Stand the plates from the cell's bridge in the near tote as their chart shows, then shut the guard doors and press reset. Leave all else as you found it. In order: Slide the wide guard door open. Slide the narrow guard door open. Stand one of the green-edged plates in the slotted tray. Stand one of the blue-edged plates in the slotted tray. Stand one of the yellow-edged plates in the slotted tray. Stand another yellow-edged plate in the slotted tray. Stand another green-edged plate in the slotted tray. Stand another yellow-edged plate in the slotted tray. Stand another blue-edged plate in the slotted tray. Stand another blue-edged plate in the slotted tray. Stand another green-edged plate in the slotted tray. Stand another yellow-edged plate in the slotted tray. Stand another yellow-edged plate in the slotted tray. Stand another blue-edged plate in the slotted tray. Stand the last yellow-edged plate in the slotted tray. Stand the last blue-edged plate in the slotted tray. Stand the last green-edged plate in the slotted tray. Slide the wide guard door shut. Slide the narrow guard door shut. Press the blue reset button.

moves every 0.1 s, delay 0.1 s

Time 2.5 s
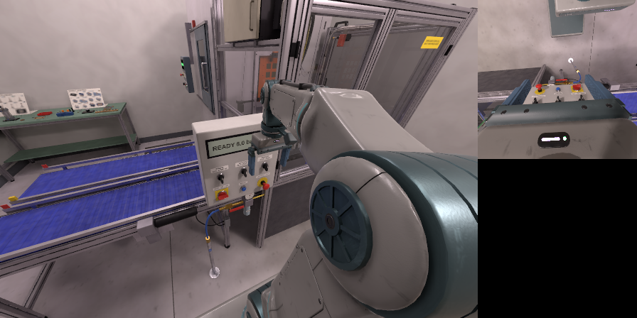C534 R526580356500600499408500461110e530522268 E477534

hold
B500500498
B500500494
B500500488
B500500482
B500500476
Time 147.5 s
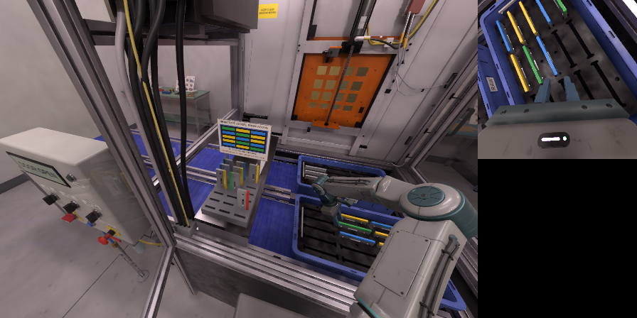C535 R619669363547585478429522433027e610570305 E516535

R446454511522541503500e479470493
R444455512520541503500e477472494
R443456512518542503500e475475497
R442457513516543504500
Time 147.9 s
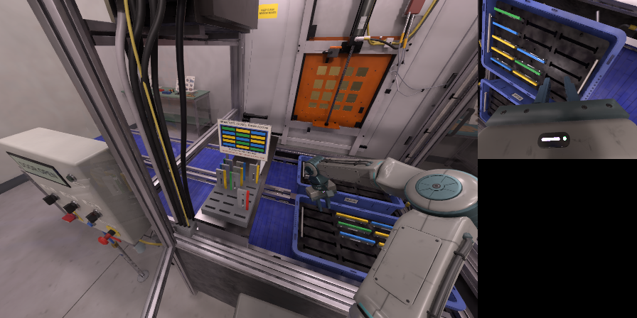C535 R597649367532593482405531493027e602557302 E516535

R441459513514543505500
R440461514512542505500e472482501
R439463515511542506500e473486502
R438464515510542507500e472486502
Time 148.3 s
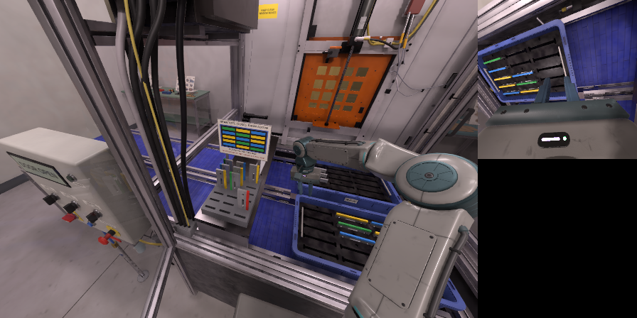C535 R572632373517598487419522555027e590548302 E516535

R438466515509541507500e471488503
R436470516508540506500e471491506
R434477519507537506500
R433483521505534507500
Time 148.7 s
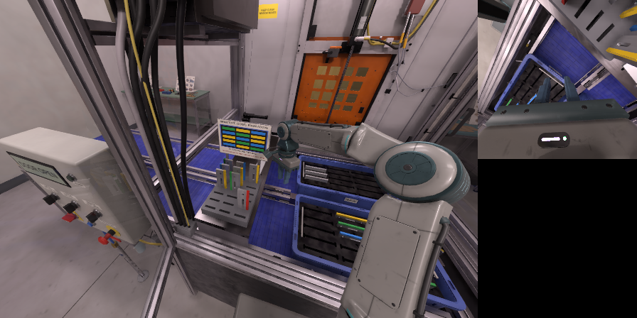C535 R546617380502600494464507593027e577543303 E516535

R433490521504530507500
R433496522502526506500e469511524
R433500523501523506500e468517528
R434505523501521506500e466519528
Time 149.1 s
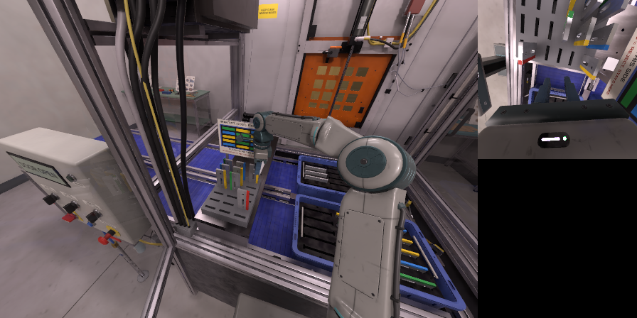C535 R518612388492600500508501600027e563544311 E516535

R445510519501517504500e469518522
R462515513501510502500
R480515508501504501500
R492509504
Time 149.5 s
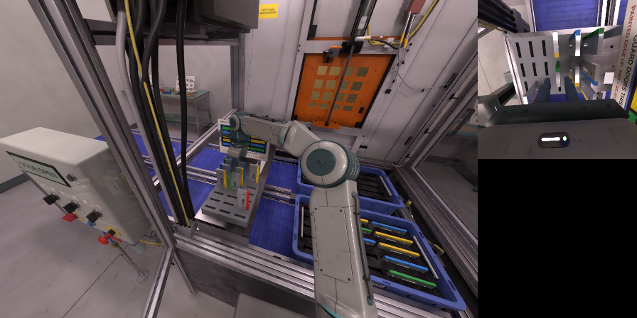C535 R495616396487599503532502595027e551552321 E516535

R498504501
R499501500
hold
hold
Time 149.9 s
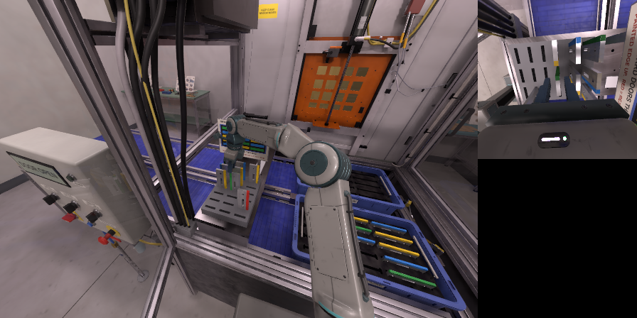C535 R492619397486599503533501595027e549553322 E516535

hold
hold
R500511500
R500522500500501501500
R500527500
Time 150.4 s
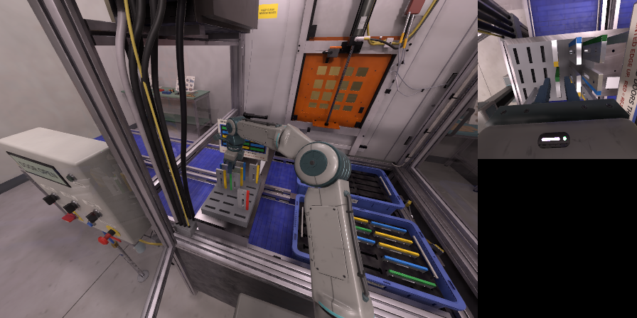C535 R492622397486599503533501595027e549554323 E516535

R500523500
R500513499
R500504499501500500473
hold
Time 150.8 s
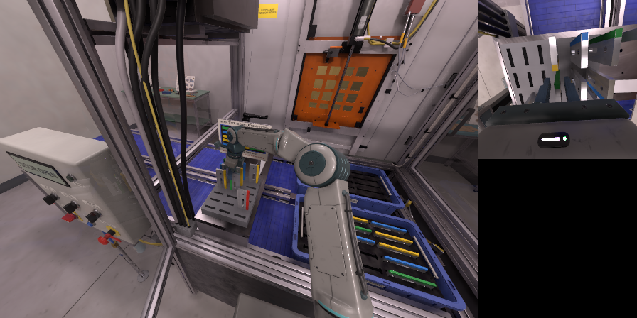C535 R492629397486599504533501594012e550555324 E516535

R501500500
hold
R500498500
R500488500
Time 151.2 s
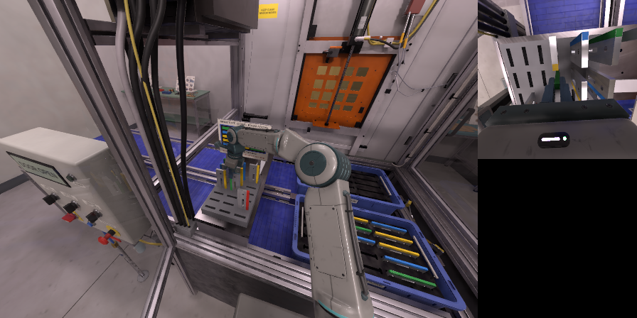C535 R492629397486599504533501594009e550555324 E516535

R500475500e500496497
R500465499e499495496
R505463498e500492494
R522474493e513486487
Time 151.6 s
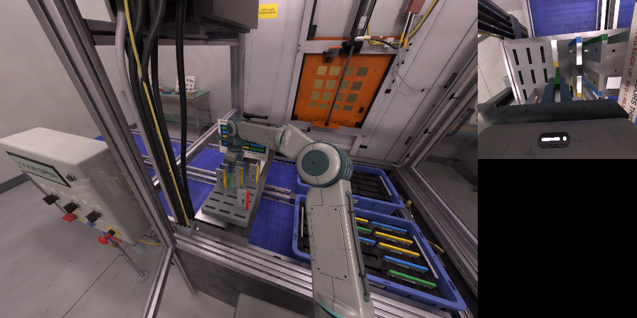C535 R492619397486599504533501594009e550553322 E516535

R543489486
R559496480
R565497477499500500500
R566497476499499499500e535481466
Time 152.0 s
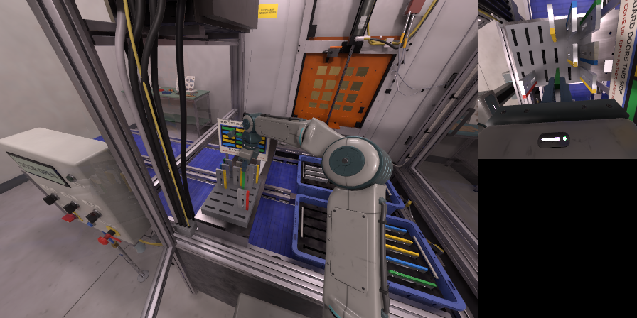C535 R511614391485599505533501594009e559546313 E516535

R567499476498496499500e533486468
R568502476496487497500e529492475
R567506476494477495500e527499483
R564510477492466492500e526505492
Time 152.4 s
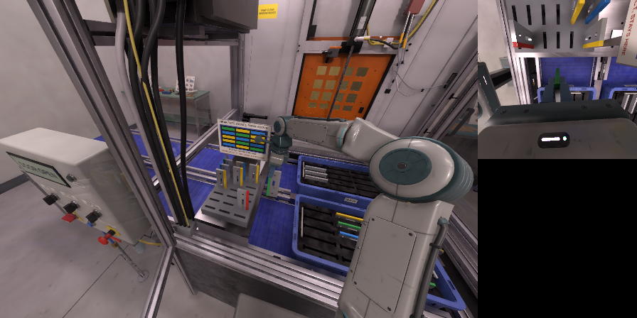C535 R539614381488599500521503598009e573539300 E516535

R563512478491459491500e524509498
R562513479490456490500e521509499
R561514479489455490500e519508497
R560514480488455491500e519507496
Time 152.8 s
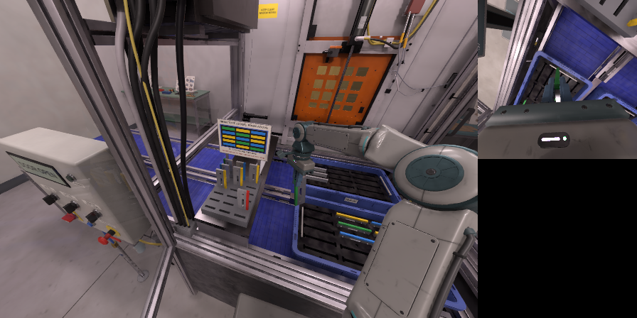C535 R565619371505599485465515592009e583541297 E516535

R560515481487455493500e520507495
R559517482485456494500e520509495
R558519482483456494500e521511496
R557521482480457495500e521513498
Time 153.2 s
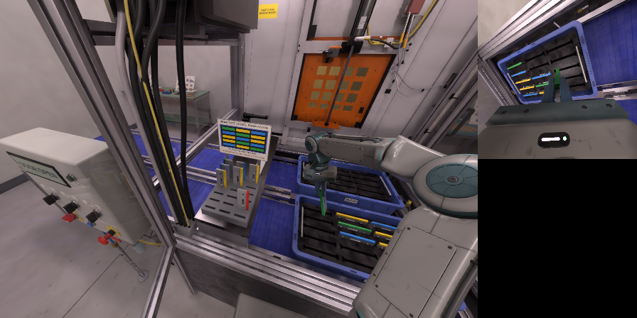C535 R590626363527594477420534548009e592544295 E516535

R555522482478459497500e521514499
R554524483475460498500e520516502
R553525484474461498500e519517504
R550526484472463497500e517519506
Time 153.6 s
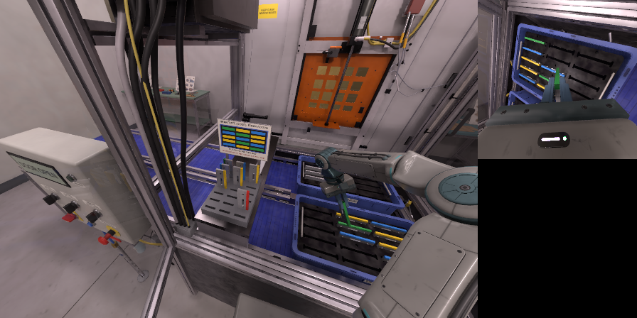C535 R613636355546584470411542482009e601550294 E516535

R549526485470464497500e516520507
R548527486469464497500e515520507
R548529487470465498500e514519505
R545534488472468498500e515521505
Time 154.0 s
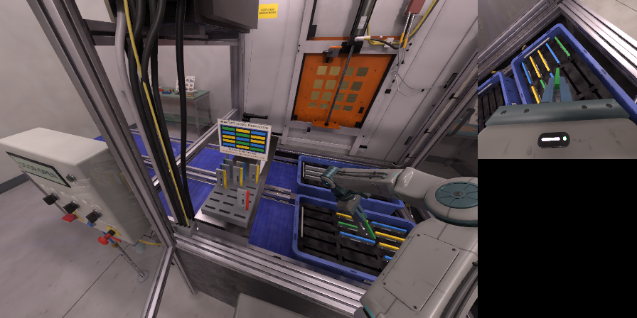C535 R634648349565568467437524426009e608558295 E516535

R540539490475472498500e515523507
R526539494484481498500e513524509
R513534497493491499500e510522509
R503520500
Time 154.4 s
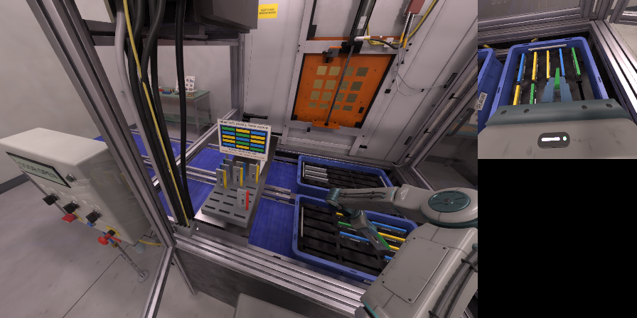C535 R648663345577558473466501406009e614567298 E516535

R500507501
hold
hold
R500500500
hold
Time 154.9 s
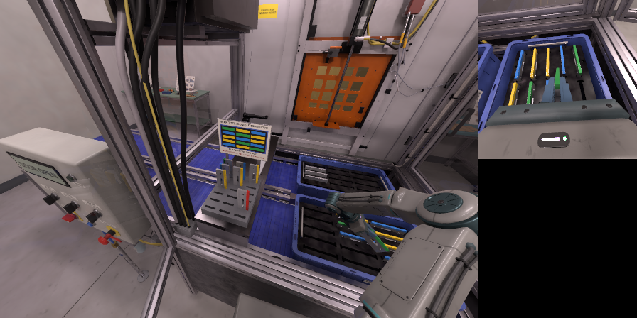C535 R649667345577558473467500406009e615571299 E516535

R500500500
R500505500
R499511500
R493513503501500504500
R485511506503500509500
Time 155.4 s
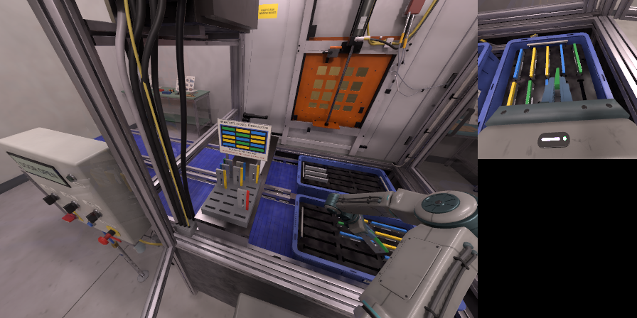C535 R649669345577558473467500406009e616572300 E516535

R479515507505500514500
R478519507506500516500e510505489
R479522507506500517500
R480522507506500517500
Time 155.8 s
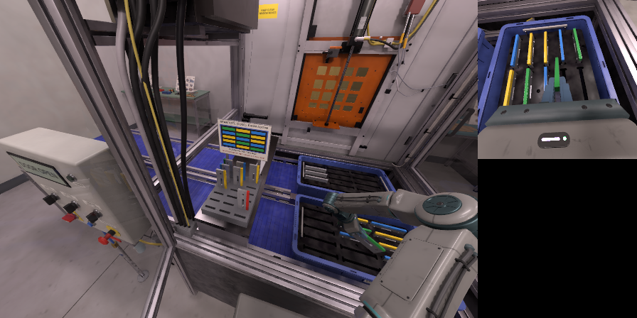C535 R642674347568569476467500406009e617573299 E516535

R480524507506500518500
R483524506506500517500
R485523505505500516500
R489519504505500514500e515514487
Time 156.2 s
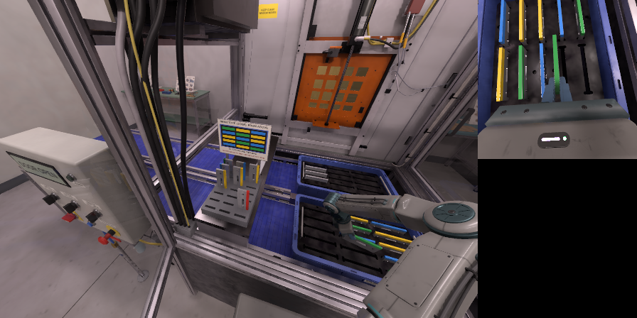C535 R633684350551584482467500406009e622578295 E516535

R493512502503500509500
R497505500501500504500
R500501499498500496500
R502497496496500489500
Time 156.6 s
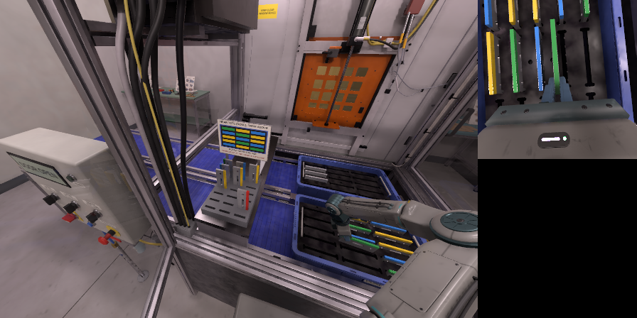C535 R631687351544588484467500406009e624581294 E516535

R503496493496500488500
R501497491498500491500
R500499492499500495500
R500499496499500498500
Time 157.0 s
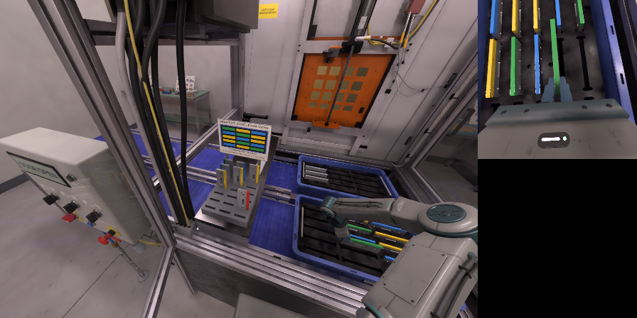C535 R632687348555581481467500406009e621579298 E516535

hold
hold
hold
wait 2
R500501496
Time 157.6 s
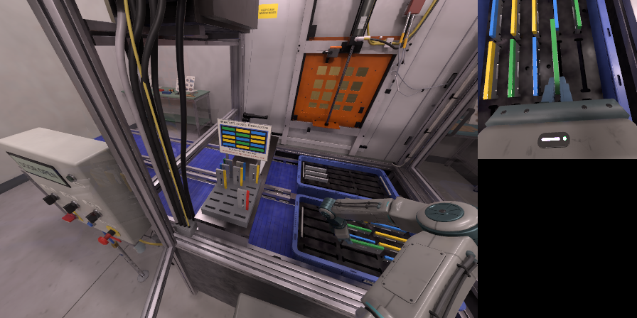C535 R632687347556580480467500406009e620579299 E516535

R499502493
R499505494
R499507498
R498507501499500499500
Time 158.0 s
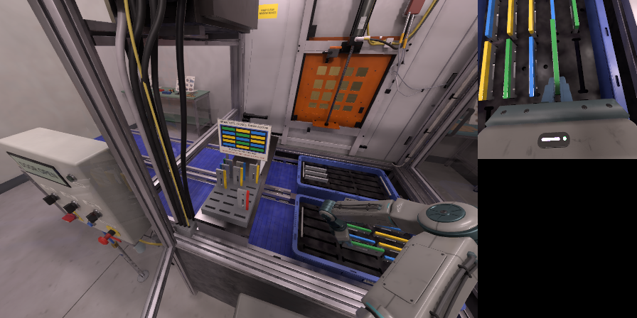C535 R632689345556580480467500406009e621579299 E516535

R497505502e501506503
R497505501501499501500
R500508499502500503500
R502512499502500504500
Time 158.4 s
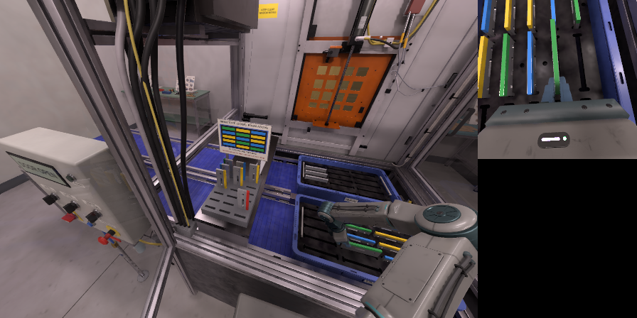C535 R631691346556581481467500405009e621582299 E516535

R502514499501500504500
R502509499501500503500
hold
hold
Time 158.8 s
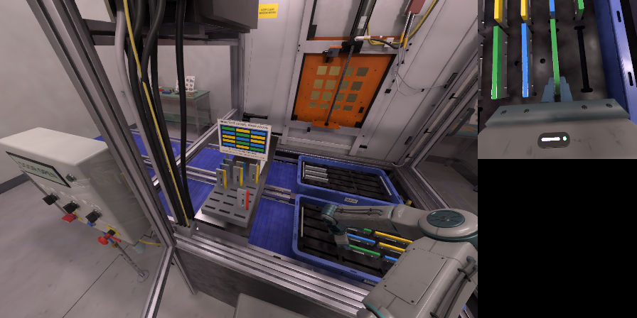C535 R631696345551584482467500406009e624584297 E516535

hold
R499500500499500500518
hold
R500500500500500500500
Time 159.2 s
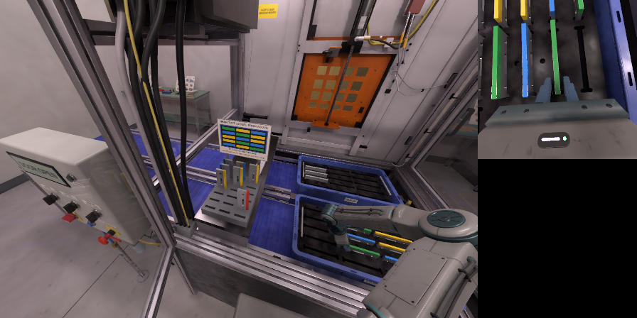C535 R631696345551584482467500406027e624584298 E516535

hold
R499496500
R495480502500500501500e498487494
R489461504501500503500e495474487
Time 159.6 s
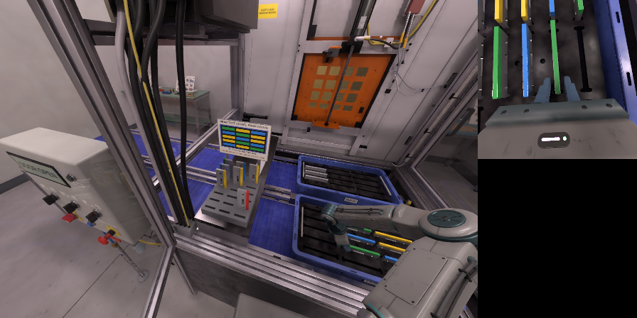C535 R631694345551584482467500406027e624584297 E516535

R477451508503500508500e493467482
R464451513505500513500e493469481
R455453518506500517500e495475481
R452455519506501519500e497481482
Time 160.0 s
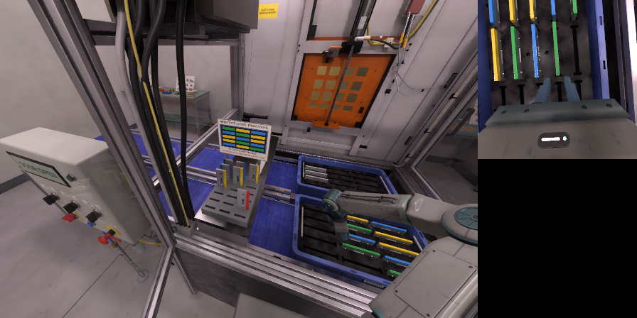C535 R620674350539591487467500405027e621572291 E516535

R451456519506501520500e498485485
R450456519506500520500e499490487
R448456520507500519500e500494491
R447458520507500519500e501498495
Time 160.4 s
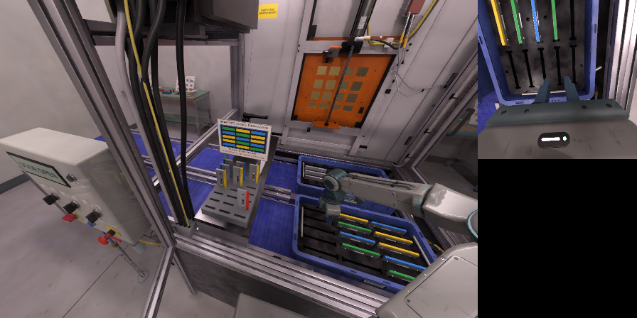C535 R599655358513599495467500406027e620565284 E516535

R446459521506500519500e501501500
R445461522506500519500e500504505
R443462522506500519500e500506508
R443463522507500519500e499507512
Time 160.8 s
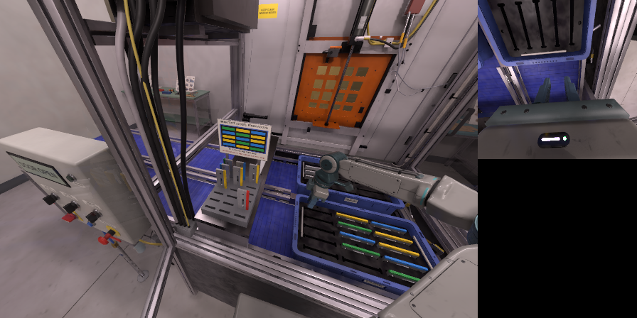C535 R577638366487599505467500406027e619564284 E516535

R442464523507500519500e498507515
R442465523506500518500e496508518
R440467523506500518500e494509522
R439470523506500517500e492509524
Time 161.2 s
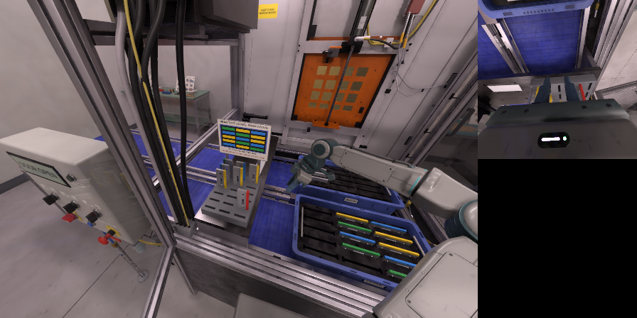C535 R552623376462592513467500406027e618566290 E516535

R438475523506501516500e488508527
R437481523505501515500e485508529
R435486524505500513500e481509532
R435491524505500512500
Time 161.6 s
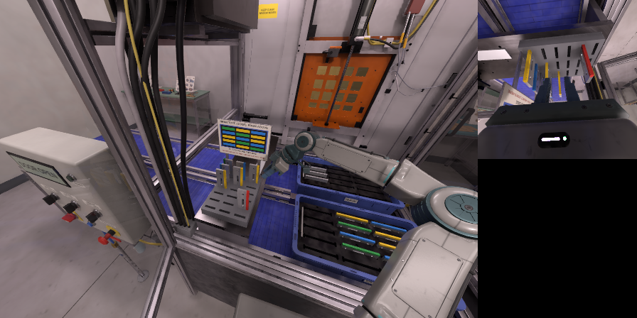C535 R526613385443580520467500406027e613570301 E516535

R435495523504500511500
R435499523504500510500
R437503523504500509500e468511534
R441506521503501508500e469513531
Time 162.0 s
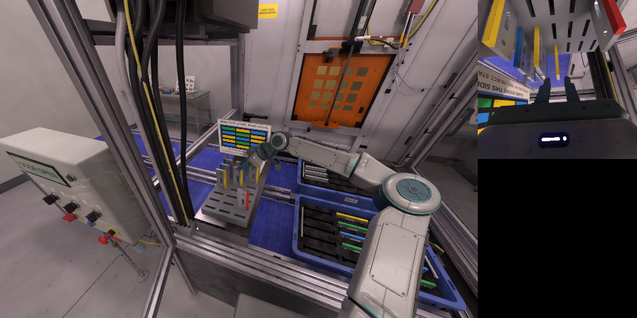C535 R499611395431569524467500406027e601573316 E516535

R457511515502501505500
R473515510502500503500
R488512506
R495507502
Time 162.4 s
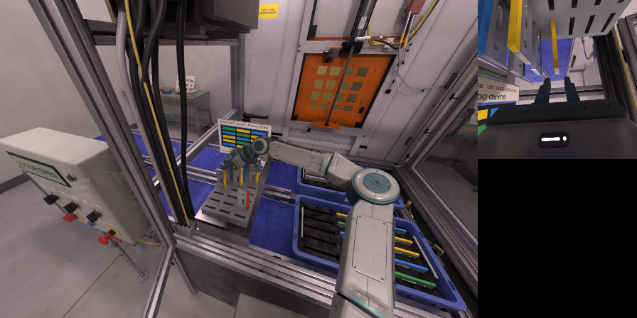C535 R483615401427563525467500406027e591578326 E516535

R499502500500501500500
R500501500
hold
hold
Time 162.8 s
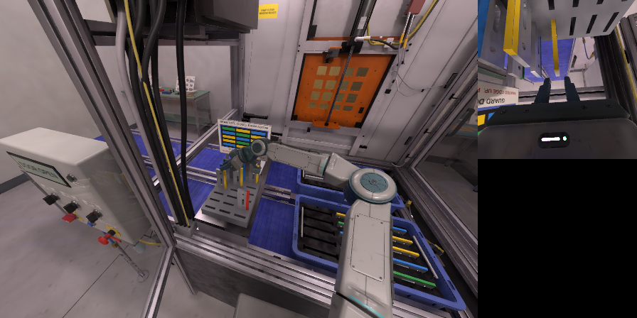C535 R482616401427563526466500406027e590578327 E516535

hold
R500512499
R500524500
R500528500
R500524500
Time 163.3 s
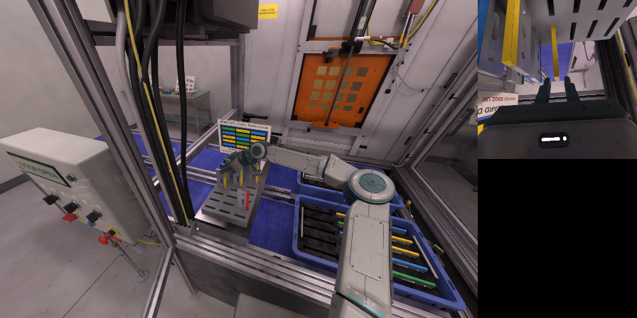C535 R482621401427563526466500406027e590580328 E516535

R500515499
R500505500499500500473
hold
hold
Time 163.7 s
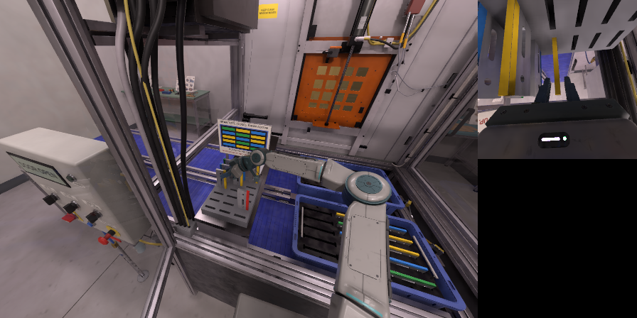C535 R482628401427563526466499406015e591582329 E516535

hold
R500498500
R500487500
R501475500
R501465499e498487495
